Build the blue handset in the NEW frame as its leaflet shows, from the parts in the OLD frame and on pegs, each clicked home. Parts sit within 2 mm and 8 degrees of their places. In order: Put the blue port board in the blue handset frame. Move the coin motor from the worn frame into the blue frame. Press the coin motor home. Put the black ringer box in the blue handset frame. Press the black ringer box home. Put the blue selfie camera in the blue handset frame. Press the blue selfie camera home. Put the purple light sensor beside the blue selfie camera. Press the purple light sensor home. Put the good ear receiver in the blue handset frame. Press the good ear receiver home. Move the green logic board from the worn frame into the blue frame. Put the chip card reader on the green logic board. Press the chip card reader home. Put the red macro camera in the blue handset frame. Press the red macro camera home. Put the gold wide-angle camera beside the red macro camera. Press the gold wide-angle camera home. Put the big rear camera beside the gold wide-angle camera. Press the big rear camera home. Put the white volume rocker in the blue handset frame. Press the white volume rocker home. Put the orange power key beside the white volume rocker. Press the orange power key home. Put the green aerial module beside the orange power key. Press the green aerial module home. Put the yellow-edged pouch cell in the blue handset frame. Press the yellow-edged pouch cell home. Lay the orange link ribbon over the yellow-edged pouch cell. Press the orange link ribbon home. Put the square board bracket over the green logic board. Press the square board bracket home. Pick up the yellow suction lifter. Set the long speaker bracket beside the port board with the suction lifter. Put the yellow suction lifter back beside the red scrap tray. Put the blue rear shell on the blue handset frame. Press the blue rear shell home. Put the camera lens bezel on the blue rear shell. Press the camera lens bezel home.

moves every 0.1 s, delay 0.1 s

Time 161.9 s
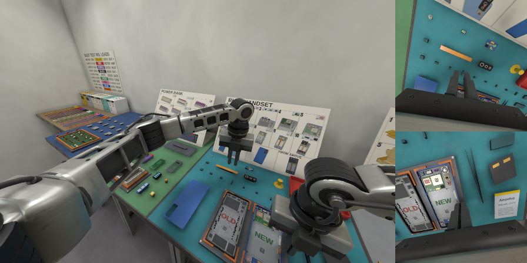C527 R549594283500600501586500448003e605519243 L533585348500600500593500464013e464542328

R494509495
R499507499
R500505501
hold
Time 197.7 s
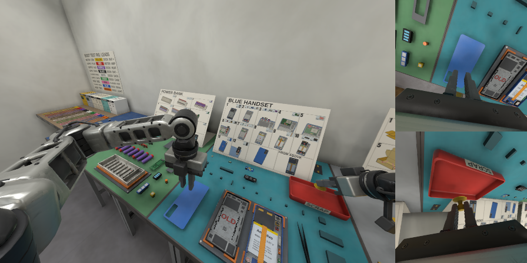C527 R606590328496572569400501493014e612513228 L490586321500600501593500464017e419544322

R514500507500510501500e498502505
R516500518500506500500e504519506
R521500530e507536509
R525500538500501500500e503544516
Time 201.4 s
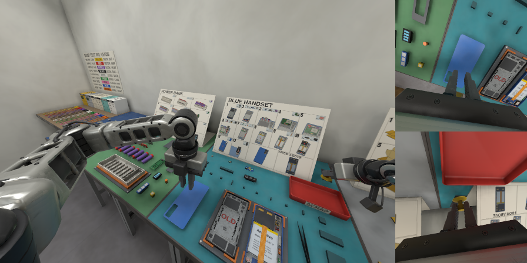C527 R619590336512572569401500517014e612524234 L490585321500600501593500464017e419544322

R478499469500497500500e512500471
R476499474500491500500e508497476
R469501475499483500500e508502475
R458501471499474500500e508505473
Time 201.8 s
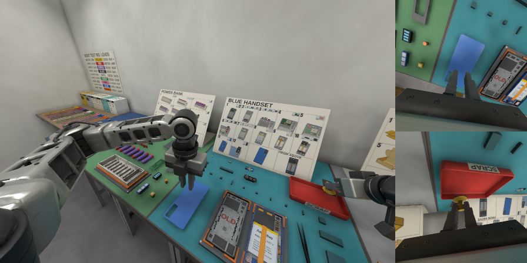C527 R609590323506572569400500508014e617523221 L490586321500600501593500464017e419544322

R450500466500468500500
R447499464500465500500
R446500464500465501500
R446500464500465501500
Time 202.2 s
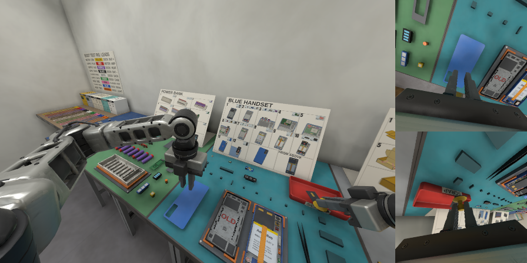C527 R585590307471572563409500458014e621526207 L490585321500600501593500464017e419544322

R446500464500464500500
R446500464500464500500
R445501464500465501500
R446501464500465501500e498506515
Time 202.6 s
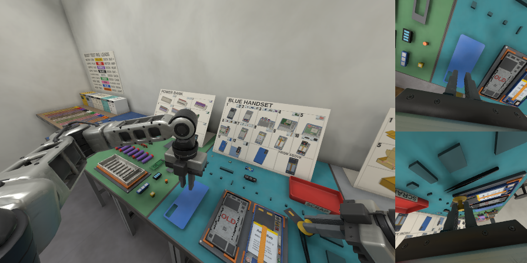C527 R562590292444572541441501419014e621532205 L490585321500600501593500464017e419544322

R447501465499465500500
R449502466499467500500
R457504471500472500500
R471505480500481501500
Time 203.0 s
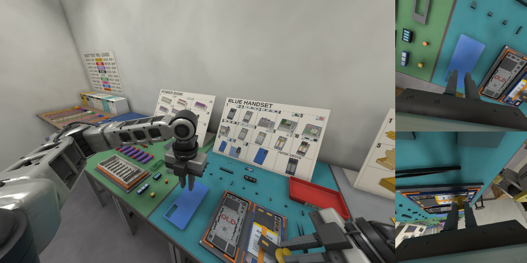C527 R541591278432572511485500401014e620534215 L490586321500600501593500464017e419544321

R484507489500489501500
R493508495500495500500
R498507499
R500505500
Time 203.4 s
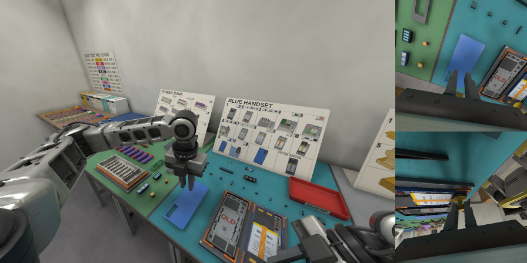C527 R537594275431572504495500400014e619536219 L490586321500600501593500464017e419544321

R501503500
hold
hold
R500502500
R500504500499500500500
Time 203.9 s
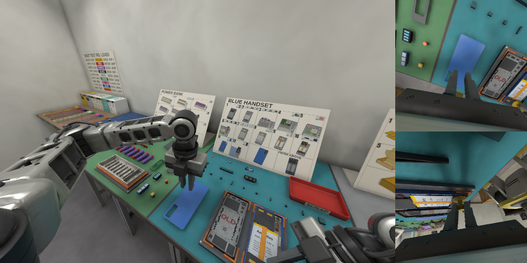C527 R537595275431572504495500400014e619537219 L490586321500600501593500464017e419544321

R500505501494500500500
R501505501488500500500
R501504502485500500500
R500504502485500499500
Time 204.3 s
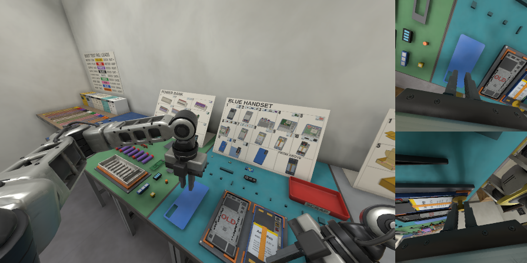C527 R537595276429570494495487401014e618538223 L490586321500600501593500464017e419544322

R500504502485500499500e493498519
R500504502486500499500e493497518
R500504501491500499500
R500503501496501498500
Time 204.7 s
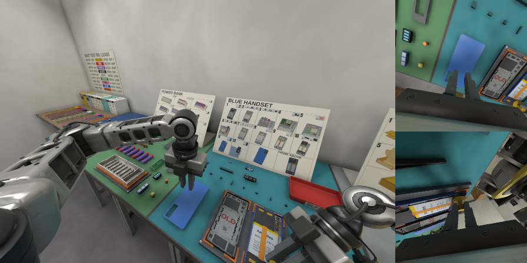C527 R537594276429568482496471404014e615536229 L490585321500600501593500464017e420544322

R500501500
R499498500
R493498498
R486498497
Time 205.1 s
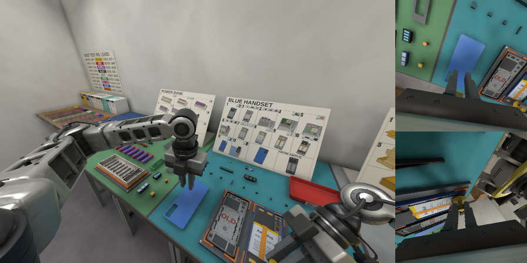C527 R536593276430569482495469405014e615535230 L490585321500600501593500464017e419544322

R489500498
R496503500
R500507500
R500510500
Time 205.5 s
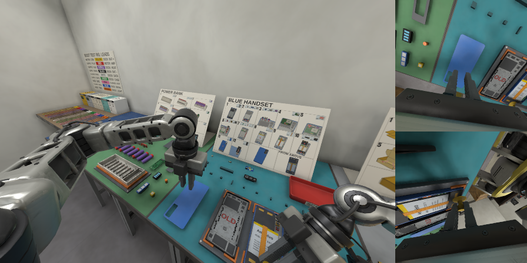C527 R533594276429568482495470405014e614536231 L490585321500600501593500464017e419544322

R500512500
R500513499
R500513499
hold
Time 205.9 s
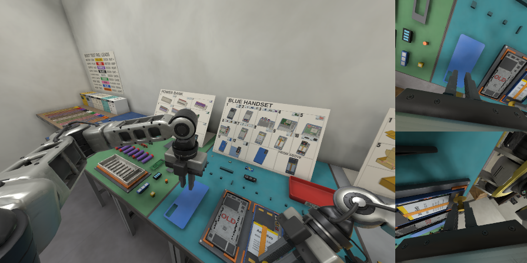C527 R533595276428567482495470405014e615537231 L490585321500600501593500464017e420544322

hold
hold
R500504499
R501497501
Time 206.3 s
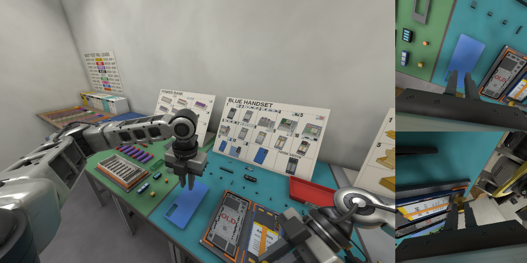C527 R533595276429568483495470405014e615537231 L490585321500600501593500464017e420544322

R507492508500501498500
R514488519503503499500
R526489538506506499500
R534492551508507499500e498496504
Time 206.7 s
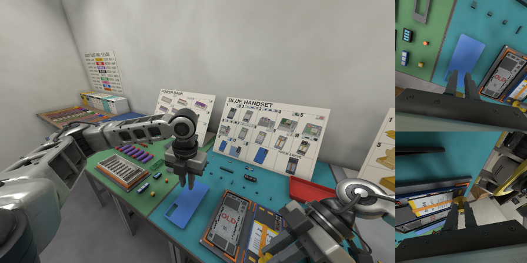C527 R539591284429570487491473404014e614535231 L490585321500600501593500464017e419544322

R535496552508507499500e495498510
R536498552508508499500
R536499552508508499500
R536500552508508498500
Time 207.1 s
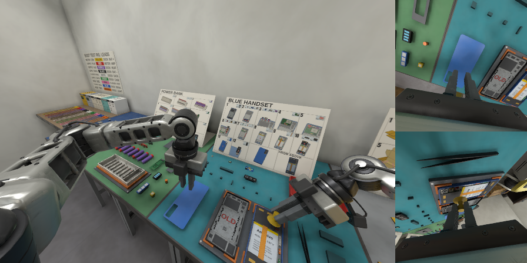C527 R554590305430571502480484403014e612536236 L490585321500600501593500464017e419544322

R535501552507508498500
R535503552507508498500
R534506550508508498500
R531510546507507498500
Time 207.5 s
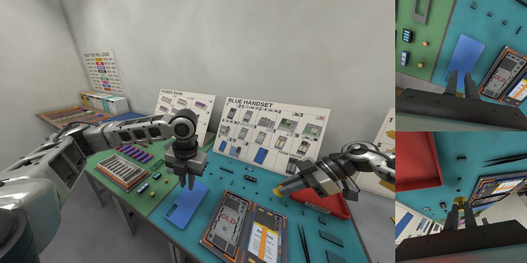C527 R569591327433572518469494405014e604540246 L490585321500600501593500464017e419544322

R523515535505505498500
R514519522503504498500
R507518510502502499500
R503513504
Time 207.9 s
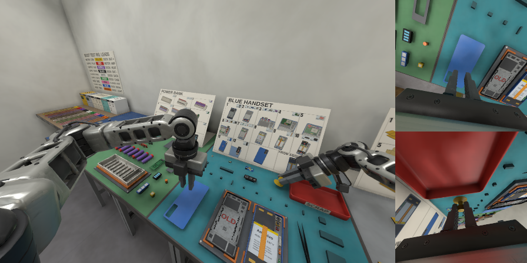C527 R576597337435572525464500407014e597544254 L490585321500600501593500464017e419544322

R500508501
R499505500
hold
hold
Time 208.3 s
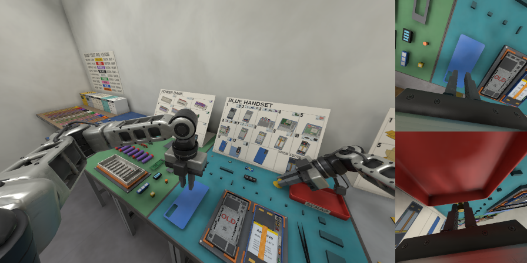C527 R576599338435572525464500407014e595547255 L490585321500600501593500464017e419544322

hold
R500500500
hold
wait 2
R500500500500500500514 L501514499500507500540
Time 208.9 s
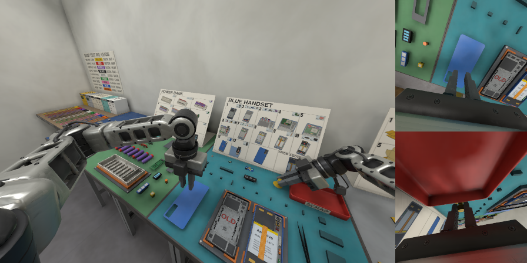C527 R576599338435572525464500407014e595546255 L490585321500600501593500464017e419544322

R500499500 L502527499500514500540
R500493500 L501528499500514500540
R501486498 L501520499500509500534
R502487488499496497500 L500510500
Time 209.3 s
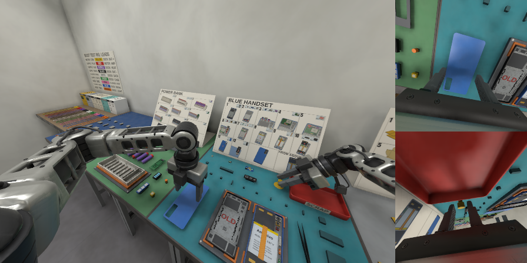C527 R576596337435572525464500407028e596545254 L491596320500600501586500448091e419548321

R504492476498490494500 L500504500
R507493459497482489500
R509491444497477486500
R510490437498474484500
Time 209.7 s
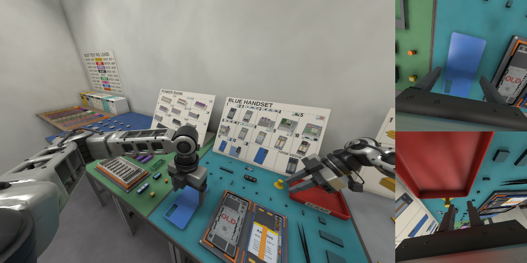C527 R578593325441580511482501402028e602540249 L491597320500600501585500448091e419548320

R510491435499473484500
R510492435501473483500e522474462
R510492435502473483500
R510492436504473484500
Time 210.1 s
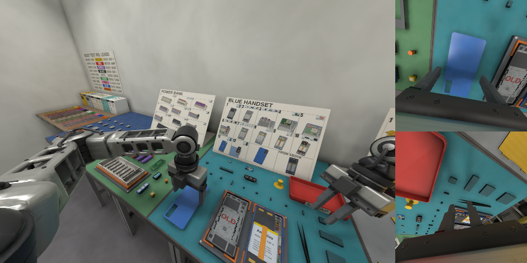C527 R582590297462592493520501402028e613530233 L491597320500600501585500448091e419548321

R510494436505473485500
R510494436507473486500
R510495437508474486500
R509496443508477488500
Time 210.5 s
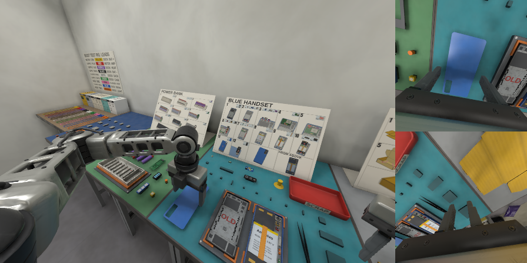C527 R587587267489599493560501420028e621525205 L491597320500600501585500448091e419548321

R507497452507480491500
R505498469505487494500
R503499484502493497500
R501500494500497499500
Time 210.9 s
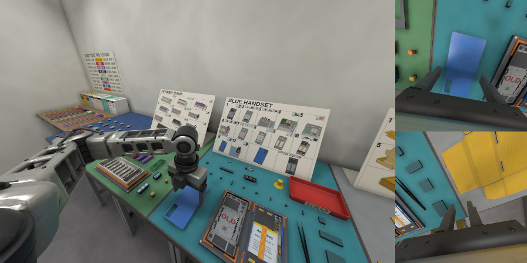C527 R589586253500600500574501433028e621527189 L491597320500600501585500448091e419548321

hold
hold
hold
L500508501
L501516502
